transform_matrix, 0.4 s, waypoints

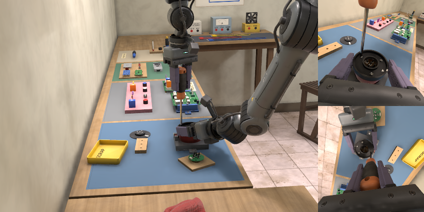R 374 23 200, 1 0 -100, 87 49 1, 33. L 342 30 59, 42 -85 -32, -89 -45 1, 81. Base. Camera 505 1176 544, -5 -94 -33, -100 7 -4
right matrix: -0.492 0.870 0.012 0.374 0.870 0.493 -0.005 0.023 -0.010 0.008 -1.000 0.200; gripper: 0.033
left matrix: 0.146 -0.894 0.423 0.342 -0.280 -0.447 -0.849 0.030 0.949 0.005 -0.316 0.059; gripper: 0.081
base: 0.000 0.000 0.000

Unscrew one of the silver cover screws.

right matrix: -0.394 0.919 0.010 0.374 0.919 0.394 -0.013 0.022 -0.016 0.004 -1.000 0.206; gripper: 0.020
left matrix: 0.146 -0.894 0.423 0.342 -0.280 -0.448 -0.849 0.030 0.949 0.005 -0.316 0.059; gripper: 0.072
